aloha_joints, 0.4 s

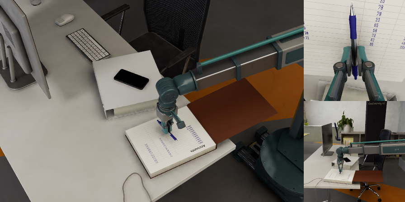R joints 20 81 134 134 0 -81 71, 726 -242 815, 0 -1 -100, 100 -1 0, 8. Torso joints 667. Base. Camera 1345 568 2112, -38 -55 -74, -81 59 -3
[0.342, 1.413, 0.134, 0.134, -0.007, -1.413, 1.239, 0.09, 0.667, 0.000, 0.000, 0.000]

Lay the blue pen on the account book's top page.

[0.322, 1.397, 0.134, 0.134, -0.002, -1.396, 1.257, 0.00, 0.667, 0.000, 0.000, 0.000]
